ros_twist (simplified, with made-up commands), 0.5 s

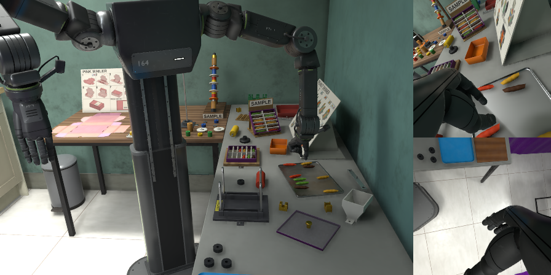R 421 -359 445, -70 -12 -71, 70 12 -71, 81, tips 13 -10 103, 18 89 104, 3 90 105, -11 90 102, -24 88 86. L 155 529 96, 5 20 -98, 100 -5 4, 9, tips 13 -24 105, 13 -55 106, 5 -37 62, -8 -34 55, -18 -33 50. Base. Camera 1219 -265 716, -87 32 -37, 36 93 -6

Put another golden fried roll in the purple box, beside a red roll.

right_twist: {linear: {x: 0.000, y: 0.000, z: 0.000}, angular: {x: 0.00, y: 0.00, z: 0.00}}
right_gripper: {position: 0.081}
right_thumb: {thumb_x: 0.000, thumb_y: 0.000, thumb_z: 0.000}
right_index: {index_x: 0.000, index_y: 0.000, index_z: 0.000}
right_middle: {middle_x: 0.000, middle_y: 0.000, middle_z: 0.000}
right_ring: {ring_x: 0.000, ring_y: 0.000, ring_z: 0.000}
right_little: {little_x: 0.000, little_y: 0.000, little_z: 0.000}
left_twist: {linear: {x: 0.064, y: 0.028, z: -0.097}, angular: {x: 0.09, y: 0.05, z: -0.22}}
left_gripper: {position: 0.009}
left_thumb: {thumb_x: 0.000, thumb_y: 0.000, thumb_z: 0.000}
left_index: {index_x: 0.000, index_y: 0.000, index_z: 0.000}
left_middle: {middle_x: 0.000, middle_y: 0.000, middle_z: 0.000}
left_ring: {ring_x: 0.000, ring_y: 0.000, ring_z: 0.000}
left_little: {little_x: 0.000, little_y: 0.000, little_z: 0.000}
cmd_vel: {linear: {x: 0.000, y: 0.000}, angular: {z: 0.000}}
